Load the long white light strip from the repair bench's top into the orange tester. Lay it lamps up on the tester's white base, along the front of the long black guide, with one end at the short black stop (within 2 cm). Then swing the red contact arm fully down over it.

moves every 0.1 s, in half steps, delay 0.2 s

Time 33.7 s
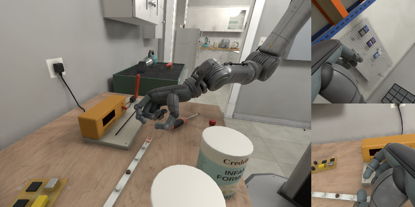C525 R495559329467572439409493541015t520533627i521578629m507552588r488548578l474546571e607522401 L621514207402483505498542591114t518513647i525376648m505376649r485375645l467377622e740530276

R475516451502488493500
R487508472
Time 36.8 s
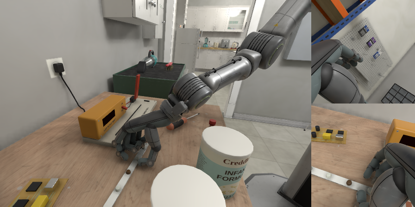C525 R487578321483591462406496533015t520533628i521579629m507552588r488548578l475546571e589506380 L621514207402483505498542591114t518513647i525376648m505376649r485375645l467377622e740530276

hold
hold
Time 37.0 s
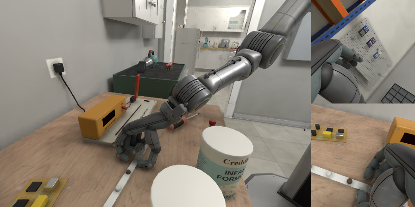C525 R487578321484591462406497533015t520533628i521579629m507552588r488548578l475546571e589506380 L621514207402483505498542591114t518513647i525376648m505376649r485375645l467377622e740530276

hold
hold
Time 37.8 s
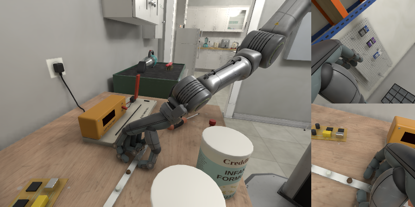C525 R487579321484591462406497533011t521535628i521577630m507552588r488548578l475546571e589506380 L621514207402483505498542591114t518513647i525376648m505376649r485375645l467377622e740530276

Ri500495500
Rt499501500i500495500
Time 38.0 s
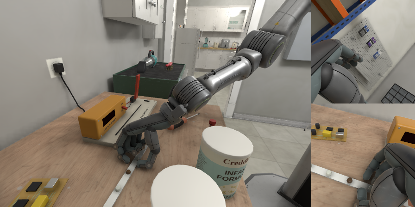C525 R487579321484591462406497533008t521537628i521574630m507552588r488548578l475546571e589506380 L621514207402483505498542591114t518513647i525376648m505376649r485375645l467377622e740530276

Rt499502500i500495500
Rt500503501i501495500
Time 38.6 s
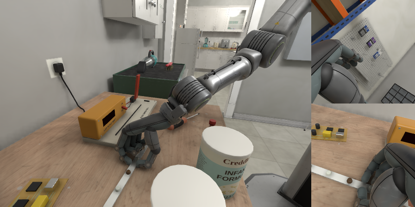C525 R487579321484591462406497533004t521539628i522568631m508552588r488548578l475546571e589505380 L621514207402483505498542591114t518513647i525376648m505376649r485375645l467377622e740530276

Rt501516492i502485490l501501497
R503500503t501518492i501484491m500500496r500500497l501501497
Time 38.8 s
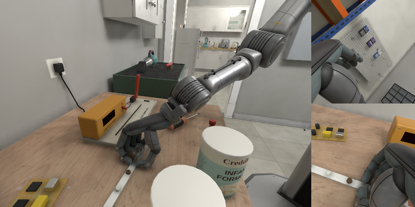C525 R487579321484591462406497533004t521538628i523568630m508552586r488548577l474547569e589505379 L621514207402483505498542591114t518513647i525376648m505376649r485375645l467377622e740530276

R503496503m500500496r500500497l501501497
R503490505t503517492m500500496r500500497
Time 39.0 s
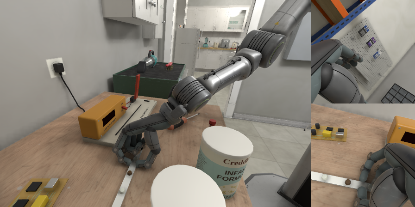C525 R487579320484591462406497533002t521539627i531566629m508552584r488548575l475547568e589505379 L621514207402483505498542591114t518513647i525376648m505376649r485375645l467377622e740530276

R503482505t506515493i503482487m500500496r500501497l500500497
R501468504i504481487m500500496r500501497
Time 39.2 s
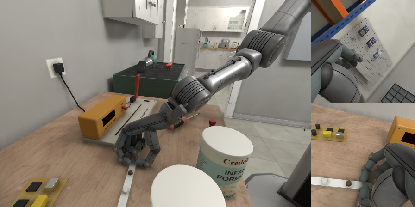C525 R487578320484591462406496533002t517540627i521569632m508552581r488548573l475548566e589506380 L621514207402483505498542591114t518513647i525376648m505376649r485375645l467377622e740530276

R500448502t504512494i503485490r500501497l500500497
R502434501t502508497i501490494m500501497r499501497l500501497
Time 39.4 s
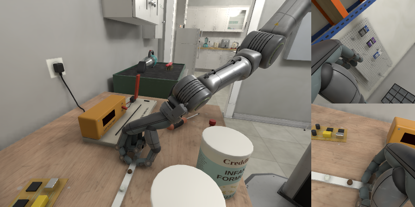C525 R487577321484591462406497533003t520540628i522569631m508552579r489548571l475548564e589507381 L621514207402483505498542591114t518513647i525376648m505376649r485375645l467377622e740530276

R502436501i501491495
R502448501t501508496m500501498r499501498
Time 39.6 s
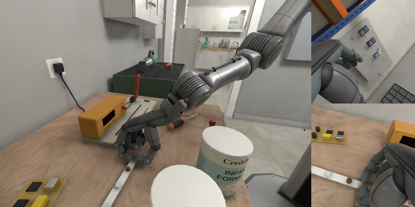C525 R487574321484591463406497533003t522539628i521568631m508552577r489549569l475548562e590508382 L621514207402483505498542591114t518513647i525376648m505376649r485375645l467377622e740530276

R502468501t501510495i502490494m500501499r500502499l500501499
Rt501509496i502492496r500502499
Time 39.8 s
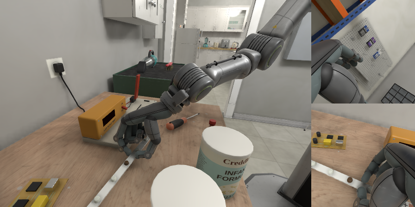C525 R487568321483591462406496533004t522539629i522568631m508553575r488549568l474549561e591508383 L621514207402483505498542591114t518513647i525376648m505376649r485375645l467377622e740530276

hold
hold
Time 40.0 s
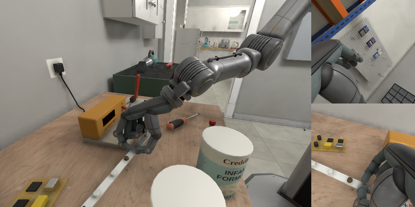C525 R487566321483591462406496533004t522538629i522568630m508553574r488550567l474549560e591508384 L621514207402483505498542591114t518513647i525376648m505376649r485375645l467377622e740530276

Ri501492495
hold
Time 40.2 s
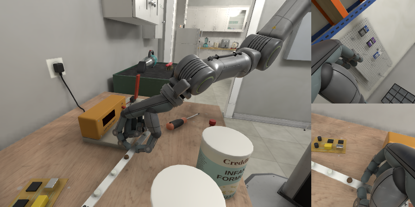C525 R487566321484591462406497533004t521539629i522568631m508554574r488551567l474550560e591508384 L621514207402483505498542591114t518513647i525376648m505376649r485375645l467377622e740530276

R503498503
R502498514
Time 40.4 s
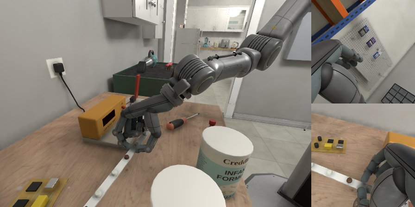C525 R487566321484591462406497533004t521539629i522568631m508554574r488551567l474550560e591508384 L621514207402483505498542591114t518513647i525376648m505376649r485375645l467377622e740530276

R503498530500498502500
R503496561501496504500
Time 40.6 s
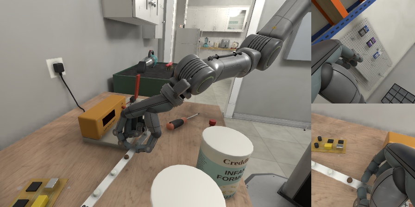C525 R487566321484591462406497533004t521538629i522568630m508554574r488551567l474550560e591509384 L621514207402483505498542591114t518513647i525376648m505376649r485375645l467377622e740530276

R504496590499494504500
R506496620500492506500
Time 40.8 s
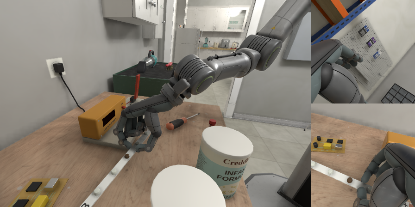C525 R487566323484591463405496532005t521538629i522568630m508554574r488551567l474550560e592510387 L621514207402483505498542591114t518513647i525376648m505376649r485375645l467377622e740530276

R506496637500490506500
R506496647500490508500
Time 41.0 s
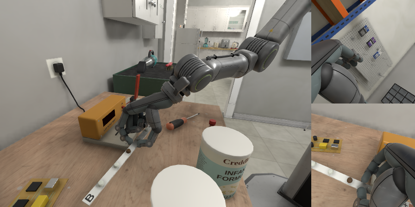C525 R487566330483591463405495531005t521538629i522568630m508554574r488551567l474550560e593513394 L621514207402483506498542591114t518513647i525376648m505376649r485375645l467377622e740530276

R507496649500488508500t501509495i501492496
R509496648500488506500
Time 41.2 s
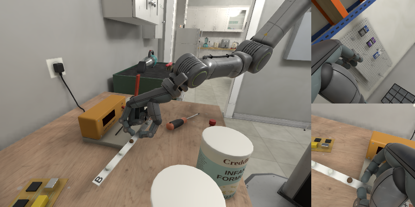C525 R488566340482591462404493529005t521538629i522568630m508554574r488551567l474550560e595515404 L621514207402483506498542591114t518513647i525376648m505376649r485375645l467377622e740530276

R509496648501488506500
R508494646501490506500
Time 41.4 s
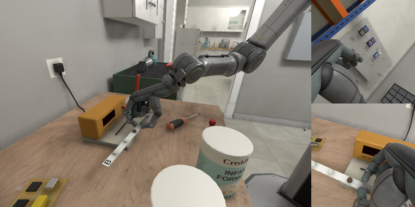C525 R488565352481591462404491526005t521538629i522568630m508554574r488551567l474550560e597517415 L621514207402483506498542591114t518513647i525376648m505376649r485375645l467377622e740530276

R506496639501490506500
R493504617500492506500
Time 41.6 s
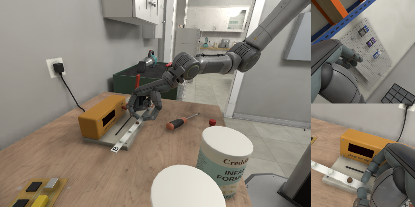C525 R489565363481590462403489523005t521538628i522568631m508554574r488551567l474550560e599516426 L621514207402483506498542591114t518513647i525376648m505376649r485375645l467377622e740530276

R477514588
R465526556
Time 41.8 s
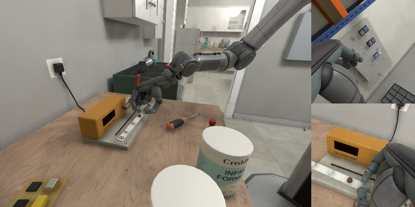C525 R489565374481590461403488520005t521538628i522568631m508554574r488551567l474550560e600515435 L621514208402483506498542591114t518513647i525376648m505376649r485375645l467377622e740530276

R459532533500498502500t501511495i502491495
R469532516t501513494i502489494
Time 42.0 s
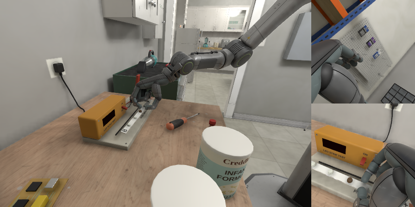C525 R487566381480590461403487519005t521538628i522568631m508554574r488551567l474550560e599513438 L621514208402483506498542591114t518513647i525376648m505376649r485375645l467377622e740530276

R482528509t501514493i502488493
R493520504t502516492i503486492
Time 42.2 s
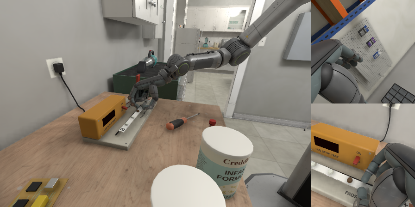C525 R484569383480590460403487518004t521539628i522568631m508554574r488551567l474550560e596512436 L621514208402483505498542591114t518513647i525376648m505376649r485375645l467377622e740530276

R499512502t502515492i503487492
R500506500t501510495i502491495m500500499r500501499
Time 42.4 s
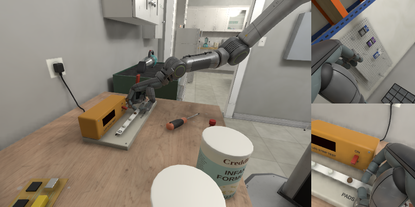C525 R482572384480590461403486518004t521539629i522568631m508554574r488551567l474550560e596512435 L621514207402483505498542591114t518513647i525376648m505376649r485375645l467377622e740530276

hold
R501500498t501509496i500492496 L502500500
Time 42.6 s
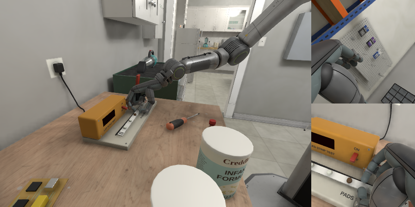C525 R482573384480590461403486518004t521539628i523568631m508554574r488551567l474550560e596512435 L621514208402483506498542591114t518513647i525376648m505376649r485375645l467377622e740530276

Rm500500501
hold
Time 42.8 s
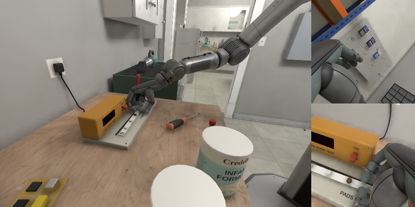C525 R482573384480590461403486518004t521539628i522568631m508554574r488552566l474550560e595512435 L621514208402483505498542591114t518513647i525376648m505376649r485375645l467377622e740530276

Rt501509495
hold
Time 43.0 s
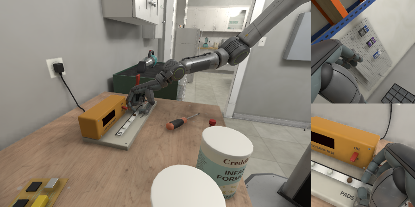C525 R482573384480590461403486518004t521539629i522568631m508554574r488552566l474550560e595512435 L621514208402483505498542591114t518513647i525376648m505376649r485375645l467377622e740530276

R506498499t501507497i501494497
R510498498t501505498i501496498
